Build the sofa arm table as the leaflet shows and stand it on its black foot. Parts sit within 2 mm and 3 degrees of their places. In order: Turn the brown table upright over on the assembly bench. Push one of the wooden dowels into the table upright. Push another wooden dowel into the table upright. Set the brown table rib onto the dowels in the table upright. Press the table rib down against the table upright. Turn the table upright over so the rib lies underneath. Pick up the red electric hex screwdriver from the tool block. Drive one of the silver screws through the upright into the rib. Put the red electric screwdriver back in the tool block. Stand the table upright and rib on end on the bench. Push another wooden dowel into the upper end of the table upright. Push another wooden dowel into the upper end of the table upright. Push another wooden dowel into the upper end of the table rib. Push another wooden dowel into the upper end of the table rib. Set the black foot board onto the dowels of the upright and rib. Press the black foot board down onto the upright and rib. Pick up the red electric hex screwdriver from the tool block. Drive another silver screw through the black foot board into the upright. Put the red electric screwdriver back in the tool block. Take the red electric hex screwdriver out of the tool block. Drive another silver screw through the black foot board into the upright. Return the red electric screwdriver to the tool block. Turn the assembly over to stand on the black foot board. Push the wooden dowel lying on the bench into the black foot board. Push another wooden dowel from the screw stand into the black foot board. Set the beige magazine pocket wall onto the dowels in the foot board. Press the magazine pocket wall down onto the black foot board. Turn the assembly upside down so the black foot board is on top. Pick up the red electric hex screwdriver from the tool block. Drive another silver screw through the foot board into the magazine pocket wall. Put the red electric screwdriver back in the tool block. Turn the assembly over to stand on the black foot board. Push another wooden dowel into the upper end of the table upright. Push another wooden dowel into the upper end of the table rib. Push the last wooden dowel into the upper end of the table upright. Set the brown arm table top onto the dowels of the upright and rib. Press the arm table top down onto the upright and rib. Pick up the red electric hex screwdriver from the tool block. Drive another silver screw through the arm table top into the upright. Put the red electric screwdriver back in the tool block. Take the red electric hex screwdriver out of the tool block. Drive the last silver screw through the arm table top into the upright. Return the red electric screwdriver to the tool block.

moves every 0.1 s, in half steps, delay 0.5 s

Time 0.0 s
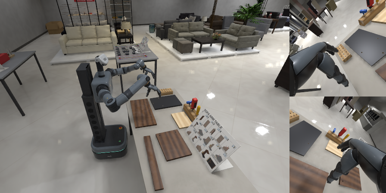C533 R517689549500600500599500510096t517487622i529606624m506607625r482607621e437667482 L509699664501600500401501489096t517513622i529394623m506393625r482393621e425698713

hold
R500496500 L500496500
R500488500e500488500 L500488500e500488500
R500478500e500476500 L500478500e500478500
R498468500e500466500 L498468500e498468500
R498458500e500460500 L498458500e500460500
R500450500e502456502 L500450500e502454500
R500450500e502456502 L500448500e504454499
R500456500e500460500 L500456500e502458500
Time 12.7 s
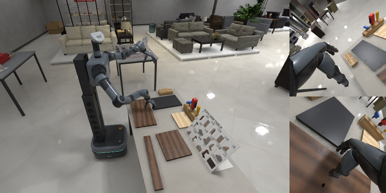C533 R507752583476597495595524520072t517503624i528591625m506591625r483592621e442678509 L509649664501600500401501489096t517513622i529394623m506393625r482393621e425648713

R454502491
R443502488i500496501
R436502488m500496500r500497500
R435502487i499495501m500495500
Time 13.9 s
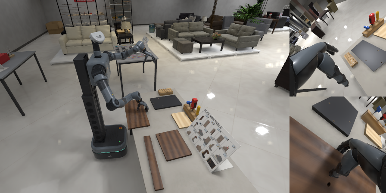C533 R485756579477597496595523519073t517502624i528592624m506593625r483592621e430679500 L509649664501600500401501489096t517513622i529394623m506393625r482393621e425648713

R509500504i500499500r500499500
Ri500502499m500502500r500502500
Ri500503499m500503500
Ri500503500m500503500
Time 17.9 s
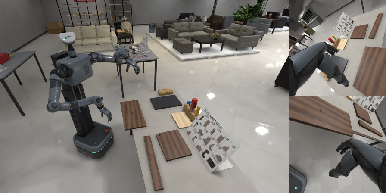C533 R397746537477597507592524470072t517503624i528591625m506591625r483591622e312676490 L465649597501600499408501540096t517513622i529394623m506393625r482393621e417648682

R500516500e500516500 L500516500e500516500
R500524500e500524500 L500526500e500524500
R500532500e500532500 L500532500e500532500
R500540500e500540500 L500538500e500540500
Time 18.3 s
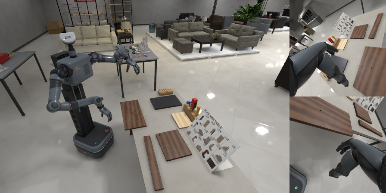C533 R397747537477597507592524470072t517503624i528591625m506591625r483591622e312676490 L466649597501600499408501540096t517513622i529394623m506393625r482393621e417648681

R500546500e499544502 L500546500e499544502
R500552500e501544503 L500552500e496546503
R500546500e499542502 L500546500e499542502
R500540500e500540500 L500540500e500540500
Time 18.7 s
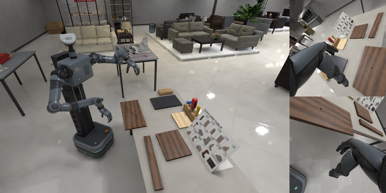C533 R397751537477597507592524470072t517503624i528591625m506591625r483591622e312681490 L466653597501600499408501540096t517513622i529394623m506393625r482393621e417653681

R499538502e500540500 L500538500e500540500
R500540500e500540500 L498540499e500540500
R500540500e500540500 L500540500e500540500
R500540500e500540500 L500538500e500540500
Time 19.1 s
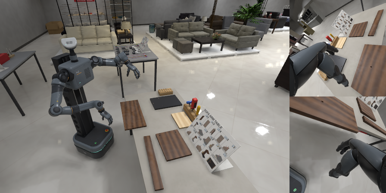C533 R397760537477597507592524469072t517503624i528591625m506591625r483591622e312689491 L466663597501600500408501540096t517513622i529394623m506393625r482393621e417661682

R499538502e500540500 L500536500e500540500
R499538502e500540500 L500538500e500540500
R500538500e500540500 L500540500e500540500
R500538500e500540500 L500540500e500540500
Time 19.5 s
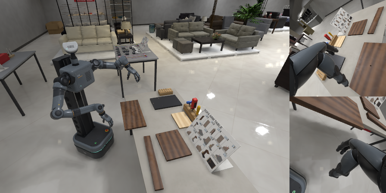C533 R397769537477597507592524470072t517503624i528591625m506591625r483591622e312698491 L466672597501600499408501540096t517513622i529394623m506393625r482393621e417669682

R500540500e500540500 L500540500e500540500
R500540500e500540500 L499538502e500540500
R500542500e500540500 L497542501e499540502
R500540500e500540500 L498540499e500538500
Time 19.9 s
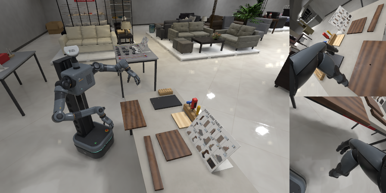C533 R397778537477597507592524470072t517503624i528591625m506591625r483591622e312707491 L466680597501600499408501540096t517513622i529394623m506393625r482393621e417678682

R500540500e500540500 L500540500e500540500
R500538500e500538500 L500536500e501540498
R500538500e500538500 L500538500e500538500
R500538500e500540500 L500540500e500538500
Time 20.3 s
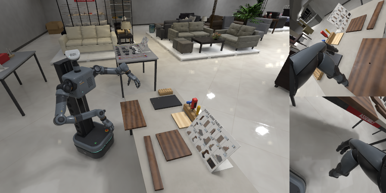C533 R397787537477597507592524470072t517503624i528591625m506591625r483591622e312716491 L466689597501600499408501540096t517513622i529394623m506393625r482393621e417687682

R500538500e500540500 L500538500e500540500
R500536500e500538500 L500536500e501538498
R500536500e500536500 L500536500e500536500
R500538500e500538500 L500538500e500538500
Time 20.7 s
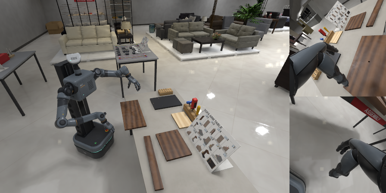C533 R397797537477597507592524470072t517503624i528591625m506591625r483591622e312726491 L466699597501600499408501540096t517513622i529394623m506393625r482393621e417698682

R500540500e500540500 L500540500e500540500
R500540500e500540500 L500540500e500540500
R500534500e499538497 L500534500e501536498
R500528500e500536496 L500526500e504534497
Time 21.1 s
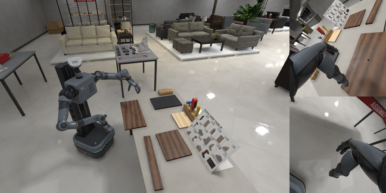C533 R397804537477597507592524470072t517503624i528591625m506591625r483591622e312733491 L466707597501600499408501540096t517513622i529394623m506393625r482393621e417705682

R500518500e500526496 L500518500e504526497
R498510499 L500512500
hold
hold
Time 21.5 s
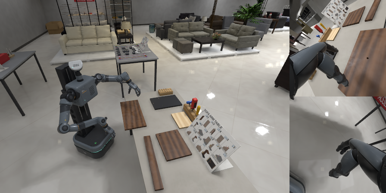C533 R397813537477597507592524470072t517503624i528591625m506591625r483591622e312741491 L466715597501600499408501540096t517513622i529394623m506393625r482393621e417713682

hold
E501500
E515498
L499500502 E542494
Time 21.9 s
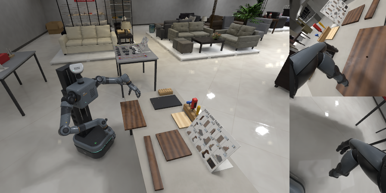C533 R397817537477597507592524470072t517503624i528591625m506591625r483591622e312747490 L466720597501600499408501540096t517513622i529394623m506393625r482393621e417719681

E577489
E607485
E626483
E629483
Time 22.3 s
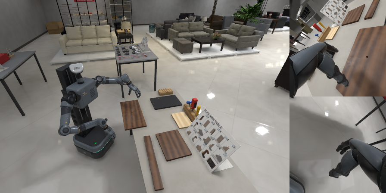C533 R397817537477597507592524470072t517503624i528591625m506591625r483591622e312747490 L466720597501600499408501540096t517513622i529394623m506393625r482393621e417718681

E617484
E591487
E556492
hold
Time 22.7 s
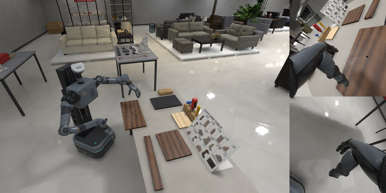C533 R397817537477597507592524470072t517503624i528591625m506591625r483591622e312747490 L466720597501600499408501540096t517513622i529394623m506393625r482393621e417719682

hold
hold
hold
hold
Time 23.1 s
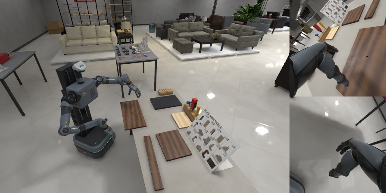C533 R397817537477597507592524470072t517503624i528591625m506591625r483591622e312747490 L466720597501600499408501540096t517513622i529394623m506393625r482393621e417719682

hold
R505484507491504487500t500502500i500497500m500497500r500498499 L526482530500508500500
R509468517483508475500t500508500i499491500m500492500r501493499 L553464561500518500500
R509464523480510469500t500511500i499488500m500488500r501489500 L558456578500522500500
R510464520480510469500t500511500i499488500m500488500r501488500 L549454582500520500500
R512464518482508469500t500509500i500495500m500495500r500495500 L531454586500520500500
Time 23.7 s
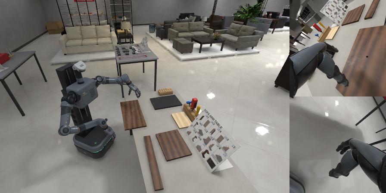C533 R397817537477597507592524470072t517503624i528591625m506591625r483591622e312747490 L466720597501600499408501540096t517513622i529394623m506393625r482393621e417719682

R510466520483508467500t500503500i500496500m500496500r500495500 L511454589500522500500
R510466520483506467500t500502500e499516516 L487454592500520500500
R510466520483504467500t500502500i500497500e502514512 L469458590500518502500
R510466518485502464500t501515498i499491499m500495499e500512512 L453462584500518502500
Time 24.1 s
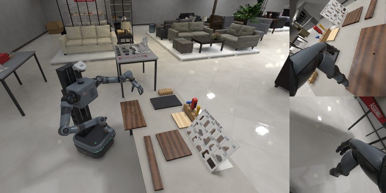C533 R400811540495600497592503462055t517510624i527581625m506582625r484583621e309751494 L476712611501600500414501551096t517513622i529394623m506393625r482393621e414714688

R510466518487500464500t500503500i500498500m500499500 L444466580500516502500e459498541
R512466518489498463500t500498500i500502500 L438466579502516502500e453492544
R512468518489496465500 L443468574502514502500e455486539
R511468516489494465500 L464480546e468488526
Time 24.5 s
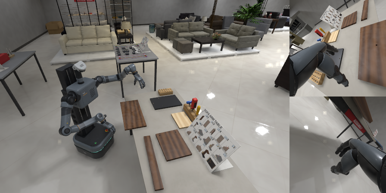C533 R403803543520597484588475459044t517516624i526576625m506577625r485576621e309755497 L476702630501600499423501564096t517513622i529394623m506393625r482393621e408712697

R509470517491492465500 L489496514500502502500e488490511
R511472514491490465500 L500502498e496498503
R513470514491490465500
R513470514493488465500
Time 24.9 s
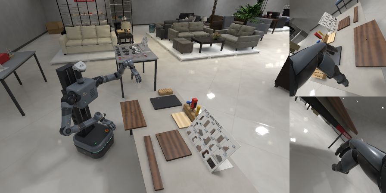C533 R406795547542588476579452461036t517522623i526573625m506575624r485576621e309756499 L465696646501600499431501573096t517513622i529394623m506393625r482393621e401712703

R511470514493486465500
R511470512494484467500 L500500500
R512470512494482469500
R514470511494480471500
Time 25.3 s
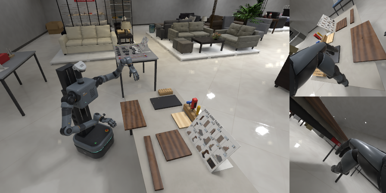C533 R409788550565571473564430469041t517518624i526576625m506575625r485576621e310756499 L461693652500600499434501575096t517513622i529394623m506393625r482393621e396710707

R514470509494478471500
R512472510495474473500
R512472510495472474500
R514472508495472476500e535470479
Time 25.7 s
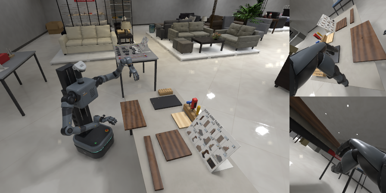C533 R412780553584550477546414479041t517518624i526576625m506575625r485576621e313755498 L461693651500600500434500575096t517513622i529394623m506393625r482393621e396710707

R516470507495472476500
R516470509495472476500
R518474511495472476500
R535476514496478480500
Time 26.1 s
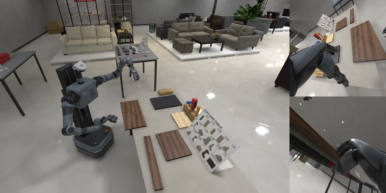C533 R415772557596526493526404491041t517517624i526576625m506575625r485576621e319749493 L461693651500600500434500575096t517513622i529394623m506393625r482393621e396710707

R550482515497484486500
R534490510
hold
R500500500500500500500
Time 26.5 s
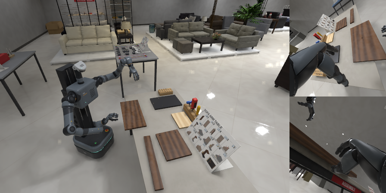C533 R418766559599511511511401497041t517517624i526576625m506575625r485576621e325744490 L461693651500600500434500575096t517513622i529394623m506393625r482393621e396710707

hold
R500500500
R502500500
R513498502500498500500
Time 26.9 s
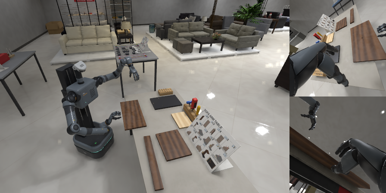C533 R426762562597500523500400500041t517518624i526576625m506575625r485576621e333743491 L461693652500600500434500575096t517513622i529394623m506393625r482393621e396710707

R527496505
R536498507500498500500
R538500509
R539500511
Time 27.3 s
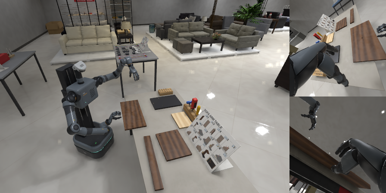C533 R426762562597500523500400500041t517518624i526576625m506575625r485576621e333743492 L461693651500600500434500575096t517513622i529394623m506393625r482393621e396710707

R539498511
R538500509
R536500509
R522498506
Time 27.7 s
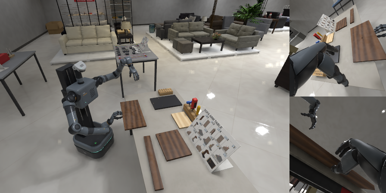C533 R432762564597500525500400500041t517517624i526576625m506575625r485576621e338743494 L461693651500600500434500575096t517513622i529394623m506393625r482393621e396710707

hold
R500500498
Rt500503500i500497500m500497500r500497500
Rt500505500i500495500m500495500r500495500
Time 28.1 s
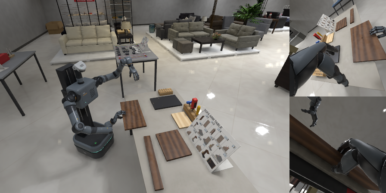C533 R441762566597500525500400500041t517517624i526576625m506575625r485576621e344744499 L461693651500600500434500575096t517513622i529394623m506393625r482393621e396710707

Rm500495500r500495500
Rt500505500i500495500m500495500r500495500
Rt500504500i500495500m500495500r500495500
Rt500504500i500495500m500495500r500495500
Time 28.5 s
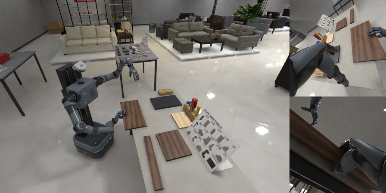C533 R443761566597500525500400500041t517518624i526576625m506575625r485576621e344744499 L461693651500600500434500575096t517513622i529394623m506393625r482393621e396710707

Rt500504500i500495500m500495500r500495500
Rt500504500i500495500m500495500r500495500
Rt499504500i500495500m500495500r500495500
Rt499504500i500495500m500495500r500495500
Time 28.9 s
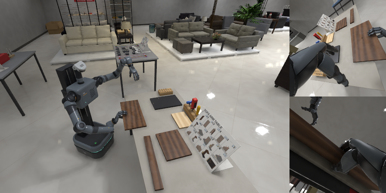C533 R443762566597500525500400500030t517523624i526570625m506569625r485570621e344744499 L461693651500600500434500575096t517513622i529394623m506393625r482393621e396710707

Rt500505500i500500499m500500499r500495500
Rt500505500i500501500m500501500r500500499
Rt501509497i499494498m500496498r500498499
Rt503526489i499482494m500489496r500495498
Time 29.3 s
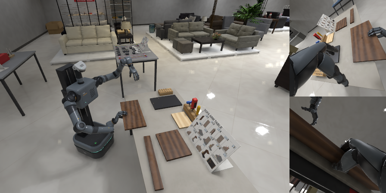C533 R443762566597500525500400500020t517527624i525564625m506564625r486564621e344744499 L461693651500600500434500575096t517513622i529394623m506393625r482393621e396710707

Rt506540478i498473488m500484493r501493497
Rt507544474i498471486m500483492r501492497
Ri498472487m500484493
hold
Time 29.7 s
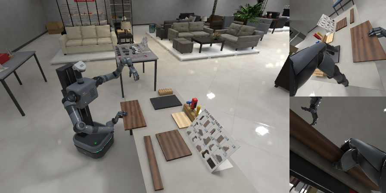C533 R443761566597500525500400500016t517531624i525564625m506563625r486562621e344744499 L461693651500600500434500575096t517513622i529394623m506393625r482393621e396710707

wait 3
R500492500499500506500
R500482500498500511500
R500474500498500511500
R502466500498500513500
R502458500496502519500
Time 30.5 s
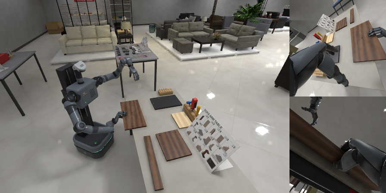C533 R443761566597500525500400500011t516533623i525561625m506561625r486561621e344744499 L461693652500600500434500575096t517513622i529394623m506393625r482393621e396710707

R502446500492502524500
R502438500493500528500e485456464
R502434502492500532500
R504434501492500534500
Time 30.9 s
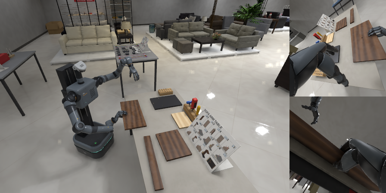C533 R443759566597506525506400502011t516531623i525559624m506559624r486559620e343742496 L461693651500600500434500575096t517513622i529394623m506393625r482393621e396710707

R505436503492500532500
R505436503492500532500t508546473i498475487m500487493e506452480
R505434505492500532500e521436484
R507438505492500532500e528420484
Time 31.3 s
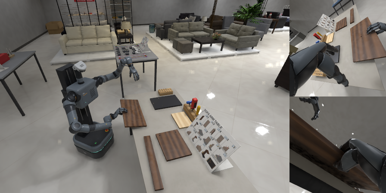C533 R444751566594525524524403506011t516531623i525559624m506559624r486559620e340735489 L461693651500600500434500575096t517513622i529394623m506393625r482393621e396710707

R509438504492500532500e533406490
R511440504492500532500e534398497
R511442506490500533500e531392504 Le500500500
R511444506490500533500e526388509
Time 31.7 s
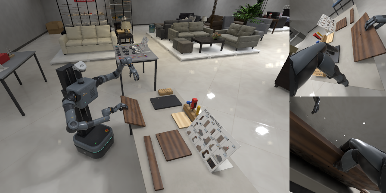C533 R445739567583551522549414512011t516531623i525559624m506559624r486559620e339726484 L461693651500600500434500575096t517513622i529394623m506393625r482393621e396710707

R513444504492500532500e525390522
R515446503492502530500e519396525
R513450506492502530500e519402533
R515448505492500530500e518406541
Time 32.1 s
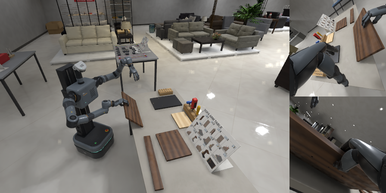C533 R447729568567572518570431518011t516532623i525559624m506559624r486559620e345707482 L461693651500600500434500575096t517513622i529394623m506393625r482393621e396710707

R516448507492500532500e517414548
R518436507492500532500e519420553
R518428507492500532500e521434557
R516420507492500530500e528450560
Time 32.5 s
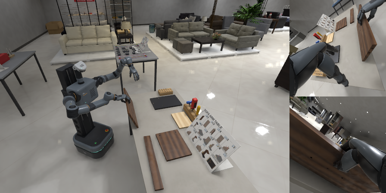C533 R450721568545588512586453522011t516532623i525560625m506560625r486560621e351684486 L461693651500600500434500575096t517513622i529394623m506393625r482393621e396710707

R512426508492500530500e530464559
R507448507496500519500e520480539
Re505492513
R498490498
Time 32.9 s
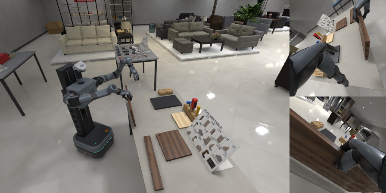C533 R454713569520598505595479524011t516533623i525560625m506560625r486560621e356665496 L461693651500600500434500575096t517513622i529394623m506393625r482393621e396710707

hold
hold
hold
hold
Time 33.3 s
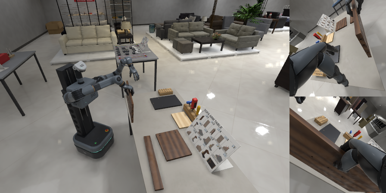C533 R457700570499600500597501525011t516533623i525560625m506560625r486560621e361658508 L461693652500600500434500575096t517513622i529394623m506393625r482393621e396710707

R496490501
hold
hold
R496490501
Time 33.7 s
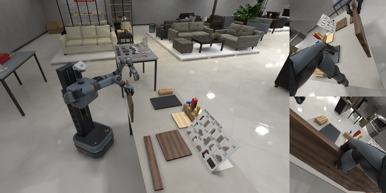C533 R456700570500600500597500525011t516533623i525560625m506560624r486560621e361657507 L461693651500600500434500575096t517513622i529394623m506393625r482393621e396710707

hold
R496488501 L498496500
R498484500e500492502 L496492501e500492500
R498478500t509544474i498473486e500484502 L496484501e500486500
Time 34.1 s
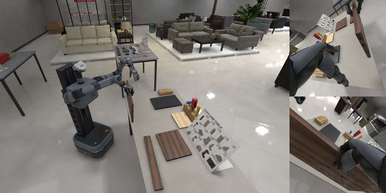C533 R456700570500600500597500525011t516533623i525560625m506560625r486560621e361657507 L461693651500600500434500575096t517513622i529394623m506393625r482393621e396710707

R496470501e500476502 L496478501e500480500
R496464501e500470502 L498472500e500474500
R496458501e500464502 L498466500e500466500
R496452501e500458502 L496458501e500460500
